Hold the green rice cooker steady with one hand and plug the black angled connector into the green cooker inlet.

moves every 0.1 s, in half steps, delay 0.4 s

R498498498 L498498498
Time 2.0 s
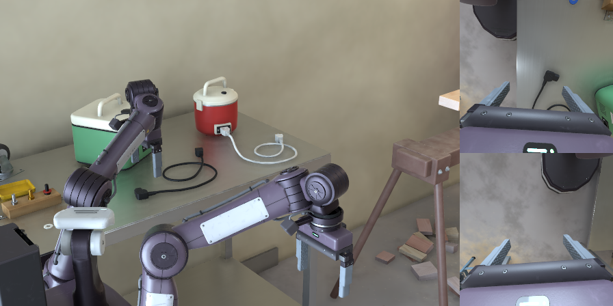C524 R542710550500600500440500580110e463688547 L439710689500600500440500580110e413688614

hold
R498492500e504494500 L498492500e502494504
R498484500e504484500 L498484500e502484504
R498478498e504478500 L498478498e502478502
R498472498e504472500 L498472498e502472502
R498464498e504466500 L500464498e502466502
R498458498e504462502 L498458500e502462504
R498454498e506462502 L498454500e504462504
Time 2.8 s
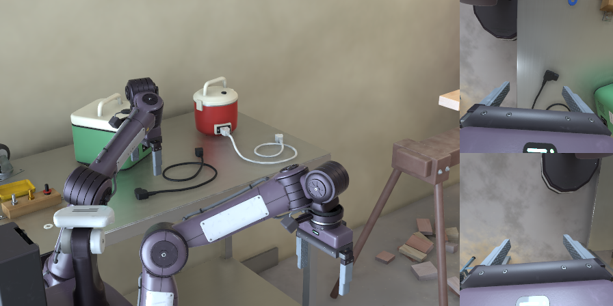C524 R542708550500600500440500580110e463687547 L439708689500600500440500580110e413687614

R500450500e506462502 L498450498e504462506
R500454500e506462500 L498454498e502462504
R498460498e504462500 L498460500e502462504
R498462498e502462502 L498460500e502462504
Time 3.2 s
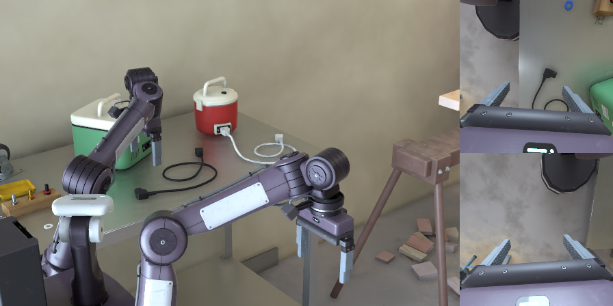C524 R542700550500600500440500580110e463679547 L439700689500600500440500580110e414679614

R498460500e504460502 L498460498e502460502
R498458500e504460500 L498458498e502460502
R498460500e504460502 L500460498e504462502
R498460498e504460502 L498460498e504460504
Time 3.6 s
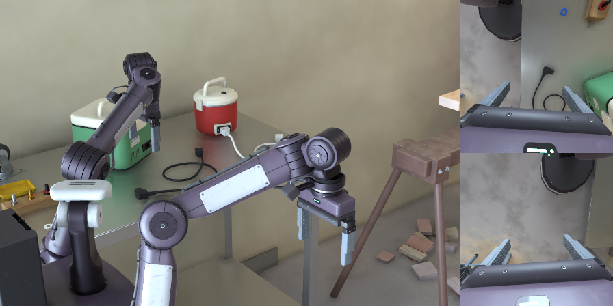C524 R542690550500600500440500580110e463671547 L439690689500600500440500580110e414671615

R498458498e504460500 L498458500e502460504
R498458498e504460500 L498458500e502460504
R498456498e504460500 L498458498e502460504
R498458500e504460502 L498458498e502460502
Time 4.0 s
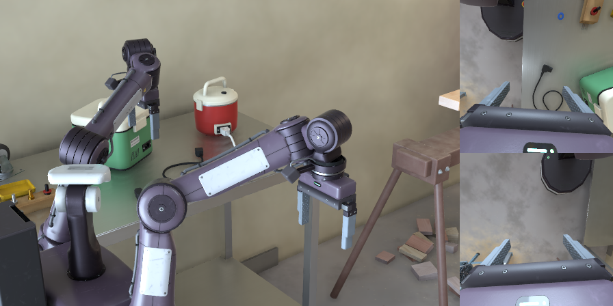C524 R542681550500600500440500580110e463662548 L439681689500600500440500580110e414662614

R498462500e504460502 L498460498e504460502
R498458498e504460500 L498458498e502460504
R498458498e504460500 L498458500e502460504
R498460498e504460502 L498460500e504460504
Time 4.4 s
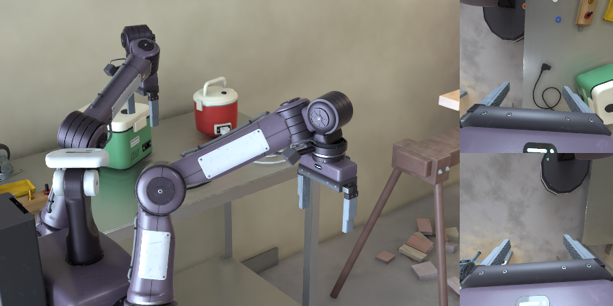C524 R542672550500600500440500580110e463652547 L439672689500600500440500580110e414652615

R498458500e504460502 L498458498e502460504
R498458500e504460500 L498458498e502460502
R498456498e504460500 L498456498e502460504
R498458498e504460502 L498458498e504460504
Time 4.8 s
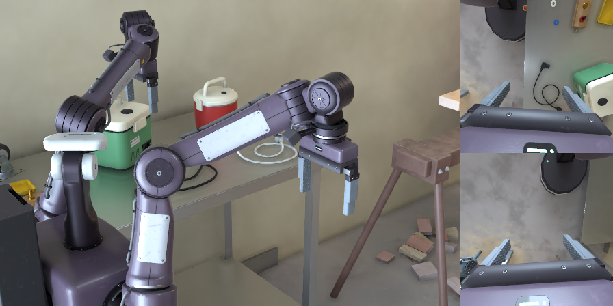C524 R542663550500600500440500580110e463643547 L439663689500600500440500580110e414643615

R498458498e504460502 L498458498e502460504
R498458498e504460500 L498458498e502460504
R498460498e504460502 L498460500e504460504
R498458498e504460502 L498458498e502460504
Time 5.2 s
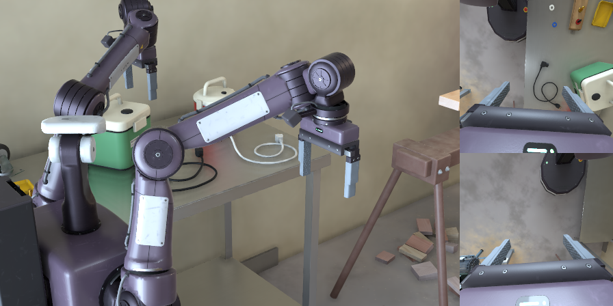C524 R542653550500600500440500580110e463632548 L439653689500600500440500580110e414632614

R498458500e504460500 L498458498e502460504
R498460500e504460502 L498460498e504462504
R498460498e504460502 L498460498e504460504
R498458498e504460502 L498458500e504460504
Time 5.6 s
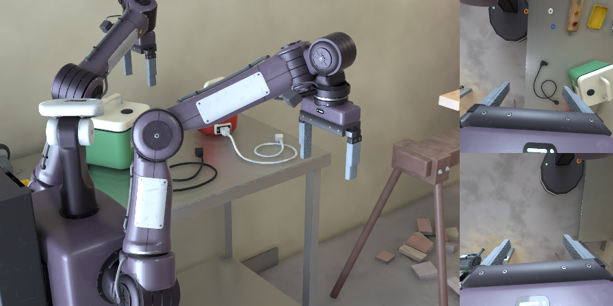C524 R542645550500600500440500580110e463625548 L439645689500600500440500580110e414625614

R498458498e504460502 L498458500e502460504
R498458498e504460500 L498458498e502460504
R498458498e504460500 L498458498e502460504
R498460498e504460502 L498460498e504460502
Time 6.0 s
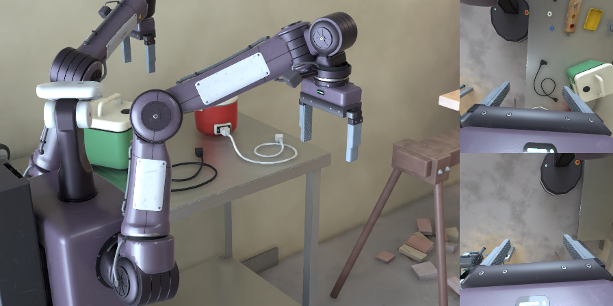C524 R542636550500600500440500580110e463616548 L439636689500600500440500580110e414616614

R496466498e502460502 L498466498e502460502
R498472500e500462500 L498472498e500462502
R498478500e502474498 L496478498e500474502
R498486498e504486500 L496486498e502486504
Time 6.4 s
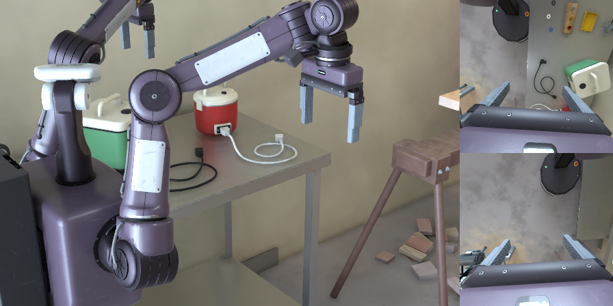C524 R542627550500600500440500580110e463607547 L439627689500600500440500580110e414607614

L498492498
R498496498
hold
hold
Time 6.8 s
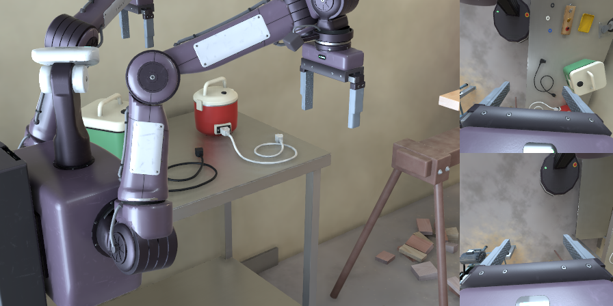C524 R542620550500600500440500580110e463599547 L439621689500600500440500580110e413599614

R501508472494500502500 L487506521502506506500
R507518444488500505500 L474514545503514512500
R510526422482500509500 L465522564503520518500
R507532406477500511500 L458526574503524522500
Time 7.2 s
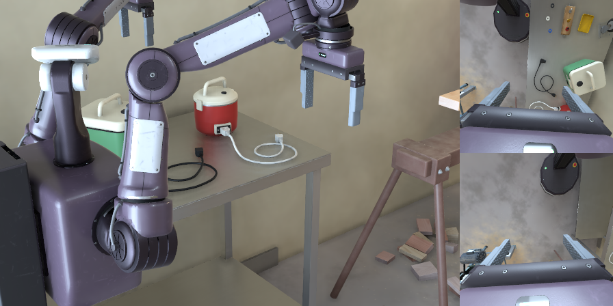C524 R542620550500600500440500580110e463598547 L439620689500600500440500580110e413598614

R501532396475502513500 L456526578503526522500
R496530390473502513500 L454524574503526522500
R490526387473502515500 L456524570503528522500
R484522389473502519500 L458524566501530520494
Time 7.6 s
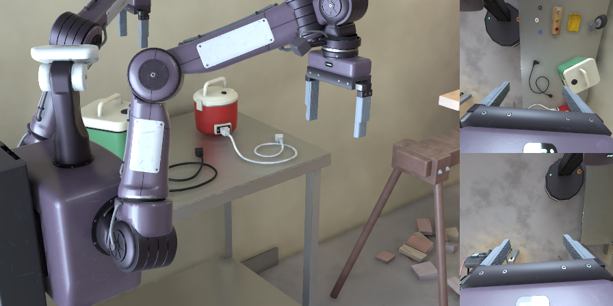C524 R544623539496600491440505580110e465599549 L434623698491600502448494585110e416599619

R479518395471502522500 L463522562499530518500
R475512409473504523500 L467520552499528516500
R483504445483502513500 L480512531501518510500
R493500480494500504500e519514513 L492502508
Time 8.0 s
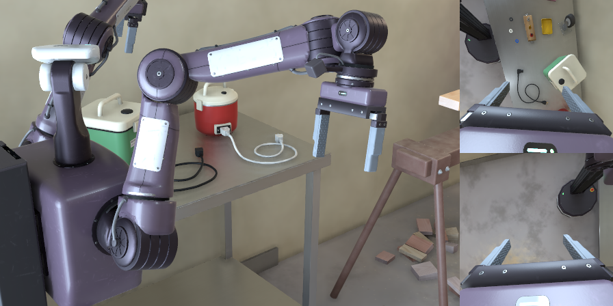C524 R544630516485595473440513579110e470602554 L425629715475597506469486594110e420602629

Re519514511
R496498496498500500496 L496498498500500500495
R485498475491502510500e533526520 L491508516500512504500
R469498448481506521493e552544531 L480518535497524510494
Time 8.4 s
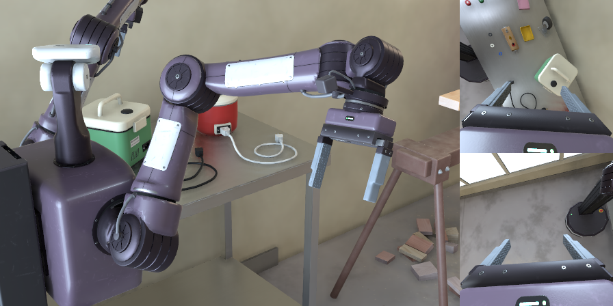C524 R540634498472586458440518578110e478607561 L419633727466593511489485598104e421604635

R459494442477508527500e554554533 L478522543497532514500
R453486449479508527497e550558531 L478522541497534512495
R448482459479510527500 L478520537497534510500
R446478469478510529497 L478520535497534510494
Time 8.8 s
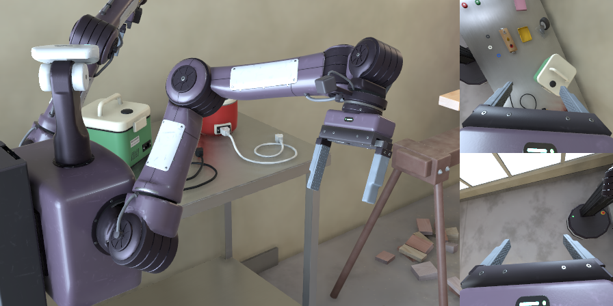C524 R539633495469584455440519577106e482611563 L417634728465593513493484598099e421604635

R445474483480510529500 L482524531498534508500
R444472495480512529497 L486524531500534508495
R442470507482514529500 L486522529500536506500
R441468517482516529496 L487522525498536506494
